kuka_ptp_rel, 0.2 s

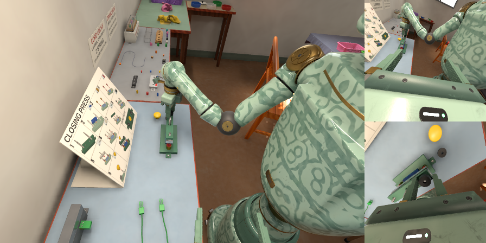R joints 41 -9 34 93 43 -162 -123, 471 -365 120, 0 0 -100, -41 -91 0, 38. L joints 18 37 0 115 154 -107 163, 358 172 314, -14 -97 -18, -99 12 10, 110. Torso joints 376. Base. Camera 503 326 738, -10 -71 -70, -99 4 10

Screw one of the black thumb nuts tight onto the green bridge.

R: PTP_REL {A1 -0.02, A2 0.05, A3 -0.05, A4 -0.03, A5 0.13, A6 -0.05, A7 -0.21}
